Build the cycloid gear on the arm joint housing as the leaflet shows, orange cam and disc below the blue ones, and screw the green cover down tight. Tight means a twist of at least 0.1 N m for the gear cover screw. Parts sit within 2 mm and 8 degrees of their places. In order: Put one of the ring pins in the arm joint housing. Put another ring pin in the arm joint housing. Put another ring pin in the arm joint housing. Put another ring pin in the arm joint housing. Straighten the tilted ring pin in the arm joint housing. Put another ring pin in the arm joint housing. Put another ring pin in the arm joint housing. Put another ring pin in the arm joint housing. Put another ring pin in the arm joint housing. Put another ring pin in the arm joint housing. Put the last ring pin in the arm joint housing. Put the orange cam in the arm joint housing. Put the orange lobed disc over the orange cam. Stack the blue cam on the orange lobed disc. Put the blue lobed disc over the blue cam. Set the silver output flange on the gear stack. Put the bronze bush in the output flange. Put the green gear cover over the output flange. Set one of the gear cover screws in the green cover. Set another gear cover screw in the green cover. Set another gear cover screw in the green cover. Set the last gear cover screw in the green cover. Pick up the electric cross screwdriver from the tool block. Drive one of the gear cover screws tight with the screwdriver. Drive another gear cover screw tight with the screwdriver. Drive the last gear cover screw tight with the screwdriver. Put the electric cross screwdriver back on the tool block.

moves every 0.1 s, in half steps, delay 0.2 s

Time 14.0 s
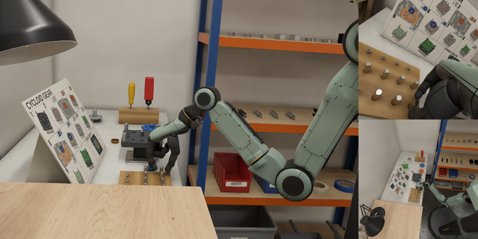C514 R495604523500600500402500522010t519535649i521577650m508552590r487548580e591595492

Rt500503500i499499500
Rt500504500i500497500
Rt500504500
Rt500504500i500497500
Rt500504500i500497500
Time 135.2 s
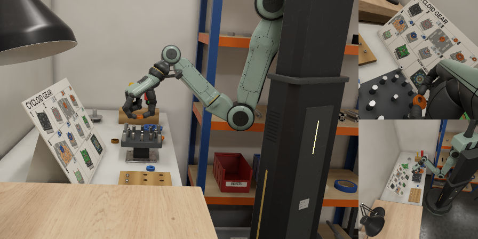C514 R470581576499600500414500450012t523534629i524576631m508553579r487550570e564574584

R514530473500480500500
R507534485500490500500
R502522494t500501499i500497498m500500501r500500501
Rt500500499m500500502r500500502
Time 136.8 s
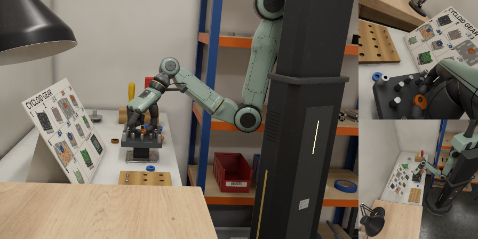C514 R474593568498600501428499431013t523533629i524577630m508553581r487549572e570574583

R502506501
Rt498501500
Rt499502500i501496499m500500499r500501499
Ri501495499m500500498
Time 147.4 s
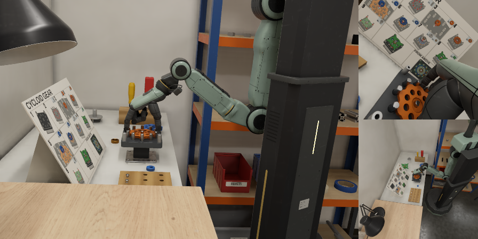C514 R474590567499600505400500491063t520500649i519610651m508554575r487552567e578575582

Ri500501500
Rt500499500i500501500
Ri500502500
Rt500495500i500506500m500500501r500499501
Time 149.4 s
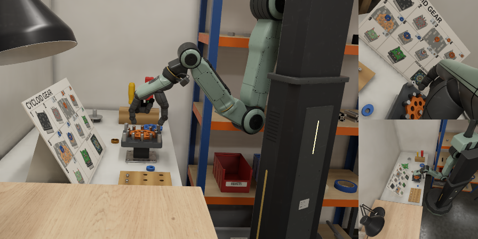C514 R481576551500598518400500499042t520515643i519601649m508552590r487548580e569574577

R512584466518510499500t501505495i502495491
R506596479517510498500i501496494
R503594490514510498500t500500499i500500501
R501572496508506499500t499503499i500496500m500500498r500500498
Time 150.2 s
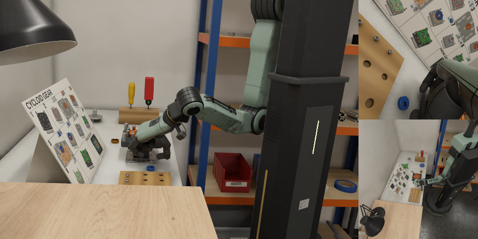C514 R485606542505593537401500512026t521525628i522588631m508552589r487548579e573575577

Ri500500499
R502502501m500500501
R502516501t500499500
R502530501
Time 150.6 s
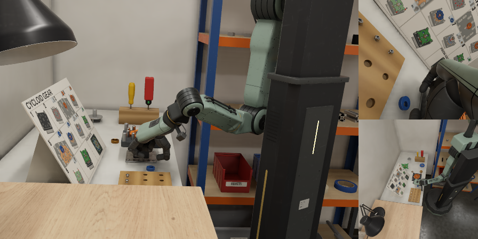C514 R485606542504593537401500511024t522526629i522586630m508552589r487548580e574575577

R502538504501500498500
R502534504500500500500
R502528504r500501501
R502522504
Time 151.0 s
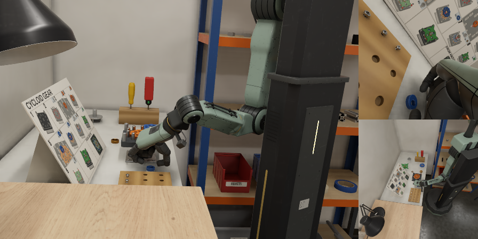C514 R485612541504592538401500511025t522526628i522587630m508552589r487548580e574575578

R500512500r500501500
Rr500500499
hold
Ri500500501
Rt500502500i500499501
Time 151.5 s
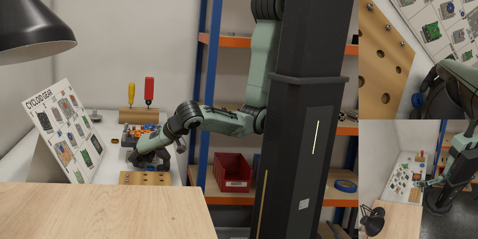C514 R485615542504593537401499511025t522526628i522587630m508552589r487549580e576575579

Rt500505500i500496501
R500504497
Ri501495500
Rt500502500i501495500
R503504500
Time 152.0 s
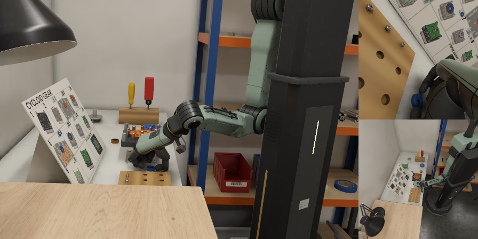C514 R485615542503593537401499511019t522530628i523584630m508552589r487549580e575575579

Rt500502500i501496500
Rt500502500i500496501
Rt500502500i500496501
Rt500503500i500496501
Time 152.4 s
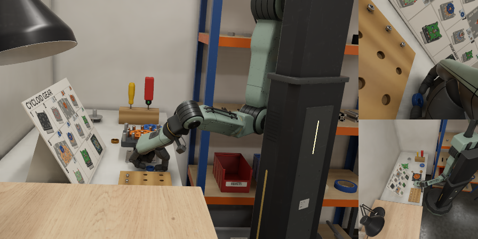C514 R485615542504593537401499511015t522532629i523580630m508552589r487549580e575575579

R502504501t500500499i500499500m500500499
Rt500502499i500498499m500500496r500500496
R502502501
R502488501t500503499i500497499m500500496
R502472501501498498500t500503499m500500496r500500497
R500454500500492500500t500502500i500497500m500500496r500500497
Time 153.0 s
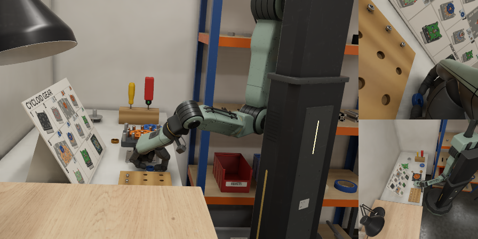C514 R485615542504593537401500511013t522534628i523578630m508552586r487549576e575575579

R500444500500484500500t500501500i500498500m500500497r500501497
R502448501500474500500t500502499
R504454501500468500500t500503499i500496499
R503456502500466500500i501496499m500500499r500501499
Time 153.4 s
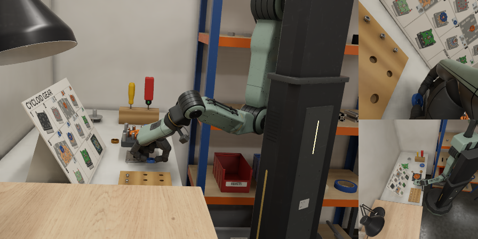C514 R485606542501593537400500504012t522534629i523578631m508553581r487549573e576575579

R500458503500466500500t500504499m500501498r500501498
R500460503500464500500i501496498m500501498
R501460506500464500500r500500498
R499460507500466500500m500500499
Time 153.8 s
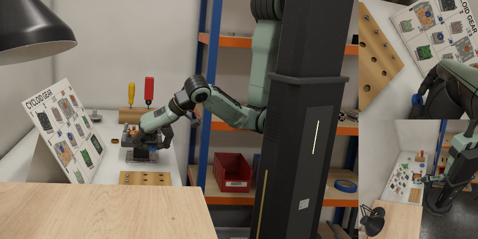C514 R485596542492593537402500478012t522534629i524577631m508553580r487550571e579575582

R498462509500466500500
R496464512500466500500
R493464515501466498500
R492466519501466498500
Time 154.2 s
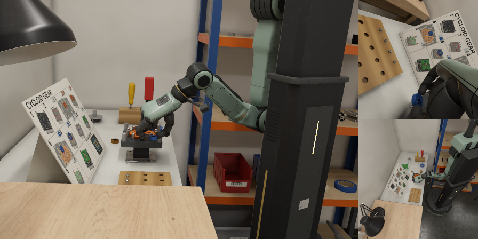C514 R484587543482593533412500452012t522534629i524577630m508553578r487550569e582575584

R490470525498466499500
R487480530498464499500
R483490535500464500500
R483502538500466500500
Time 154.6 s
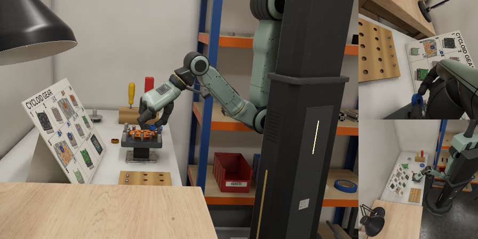C514 R482580547474593527428500431012t522534629i524577630m508553578r487550569e580575583

R483510538500466500500
R483512538501466498500
R482516536501466498500
R479520540500466500500
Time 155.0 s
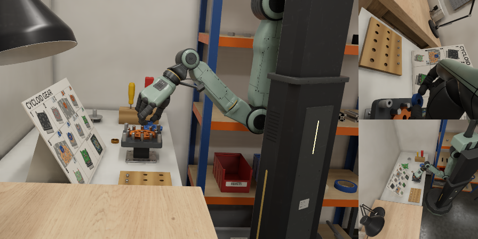C514 R478579555467593518450500413012t522534629i524577630m508553578r487550569e577575582

R481524541500470500500
R483526538500480500500
R486526527501488498500
R493516512t501503499i500497499
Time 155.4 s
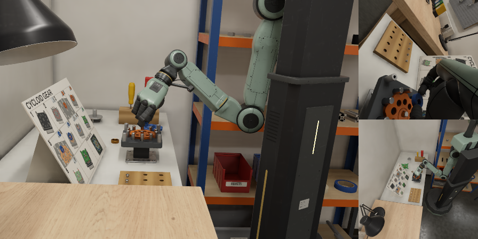C514 R474584563464593510474500404012t522534629i524577630m508553578r487550569e571575582

Rt501502499i500498499m500500501r500500501
Rm500500502r500500502
Rm500499503r500500503
R502500501
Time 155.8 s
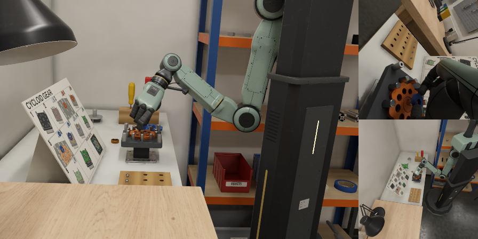C514 R472587567464593508479500402012t523534629i523577630m508553578r487550569e569574583

R502502501502502501500
R503506502
R503510502
R502514501502500501500
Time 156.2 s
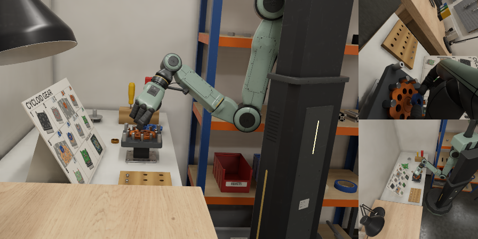C514 R472588567463593509478501402012t523534629i523577630m508552581r487550572e569574583

R500518500
R500520500
hold
Rt500501500m500500501r500499501
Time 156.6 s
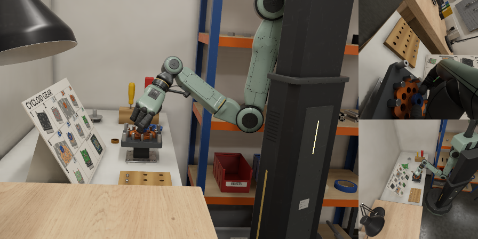C514 R473590567463592510478501402012t523534629i523577630m508552581r487550572e572575583

hold
Rt500502500i500496499r500499500
Rt500501500i500497500m500500499r500500499
Ri500499500
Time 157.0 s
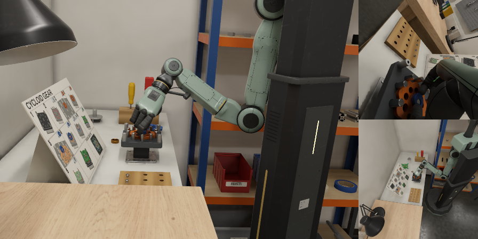C514 R473592567463592510478501402011t522535628i523578630m508552582r487549573e572575583

Rt500499500i500501500m500500499r500501500
Rm500500501
Rt500498500i500501499m500500501r500500501
Rt500498500
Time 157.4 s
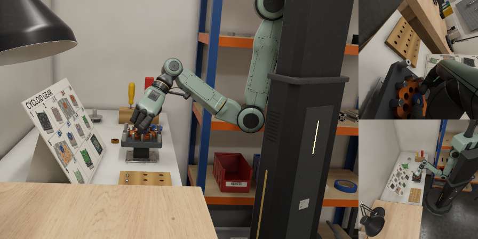C514 R473592567463592510478501402012t522535628i523579630m508552581r487550572e572575583

Rt501495501i500503500
R500500500t500494501i499505500
Ri499505500
Rt501497500i500504500
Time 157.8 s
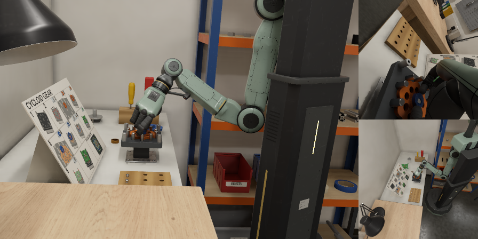C514 R473592567463592510478501402017t522531628i523581630m508552582r487550573e572575583

Rt501499499
Rt501501499
Ri500501500
Rt500502500
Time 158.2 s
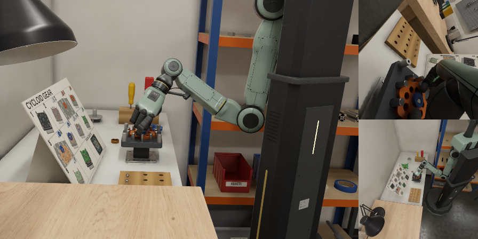C514 R473592567463592510478501402023t522527628i523585630m508552582r487550573e572575583

Ri500500501
hold
R501496498t500497500i499503500m500500502r500500502
R500478500t499492503i498508502m500500505r500499504
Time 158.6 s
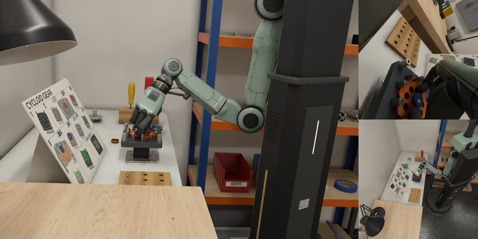C514 R473592567463592509478501402021t522529628i523585630m508552582r487550573e572575583

R499460504500502500500t497489509i497512508m500500505r500499505
R501448518500512497500t497489514i498509512m500500504
R501446534498520496500t498490515i498508515m500500503r500500502
R503462545497528495500t500492511i500508511r500500501
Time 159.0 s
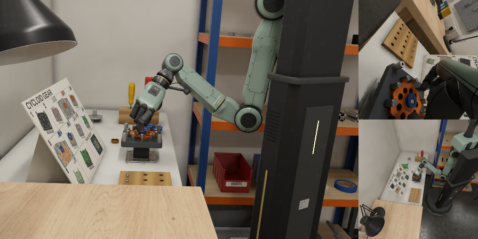C514 R473586568463592510476501403035t520520635i520596637m508552587r487549578e570575583

R502480550498532493500t501490506r500500501
R500492551498534493500t501490502i501509501
R500498548498536493500t502489500i500510500
R501502547498536493500t503489500i500512500
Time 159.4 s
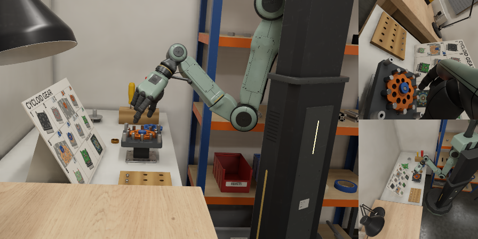C514 R474579578470594515456500410053t520507649i520605650m508552589r487549579e567574584

R500504548497536495500t499491500i500508500
R500508548497534495500i500504500
R503510548497534495500
R501510547495536496500
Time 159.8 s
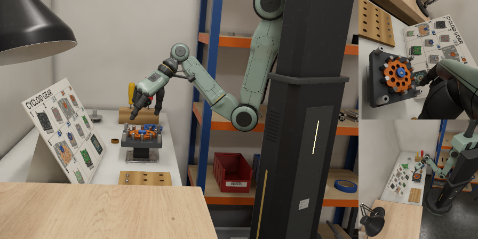C514 R474579590480596519433500426073t521493649i520619650m508552589r487549580e568574585

R501510547495536496500
R503510548495536496500
R501510547495534496500
R500510548495534496500
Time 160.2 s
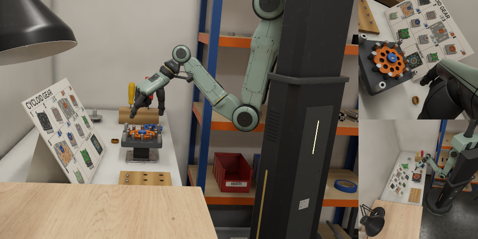C514 R475582600488598519415500447074t520493649i520620650m508552589r487549580e570574585

R502510550494536498500
R503510548494536498500
R503510548494534498500
R502510550494534501500
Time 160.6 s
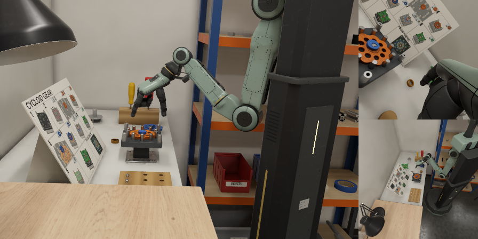C514 R476584611496599515404500472074t520493649i520620650m508552589r487549580e571574585

R502510550494536501500
R503510548494536501500
R503510548494534501500
R503512548494534501500
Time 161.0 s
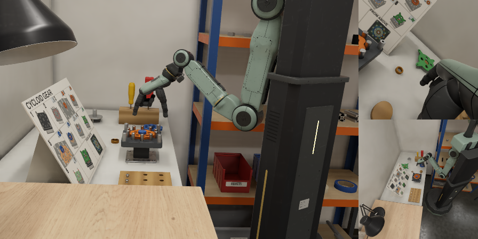C514 R476586622500599510400500499074t520493649i520620650m508552589r487549580e571574586

R503510551494536501500
R504510549494536501500
R503512551495534503500
R504516559495532503500
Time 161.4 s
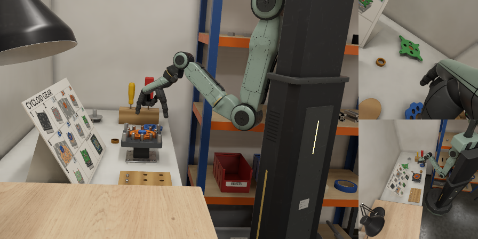C514 R477589633501600504404500526074t520493649i520620650m508552589r487549580e570574587

R505520565496530502500
R504524554499520502500
R502524537500508500500
R502514517
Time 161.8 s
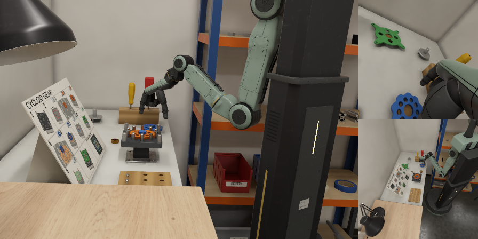C514 R478593646500600500412500548074t520493649i520620650m508552589r487549580e568574589

R500504503
hold
R500500500
R500504500
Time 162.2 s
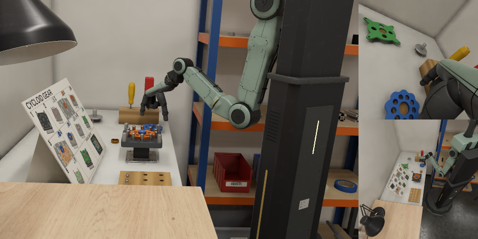C514 R478596649500600500413500550074t520493649i520620650m508552589r487549580e568574590

R500522500
R498538499
R498542499500502500500
R497540500
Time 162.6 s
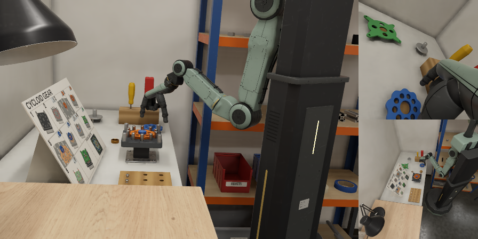C514 R478599649500600500413500550074t520493649i520620650m508552589r487549580e569574589

R499534502
R500526500
hold
R501504498
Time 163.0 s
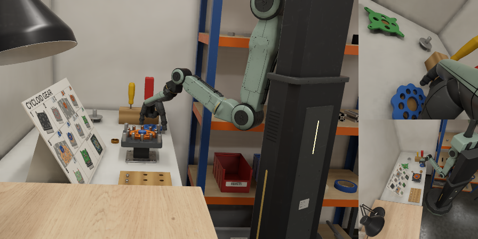C514 R478607649500600500414500550074t520493649i520620650m508552589r487549580e571574588

hold
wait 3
R499498502
hold
hold
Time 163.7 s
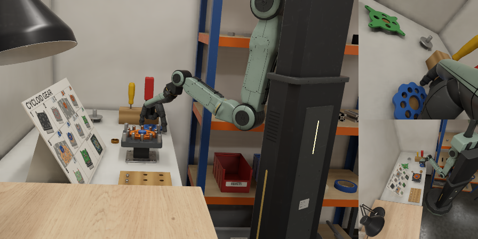C514 R478608649500600500414500550074t520493649i520620650m508552589r487549580e572574587

Rt500501500i500499500
Rt500504500i500495500
Rt500505500i500494500
Rt500505500i500495500
Rt500505500i500495500
Rt500505500i500495500
Rt499500500i500499500
Rt499504501i500496501m500500499
Rt500508501i500492501m500500497r500500497
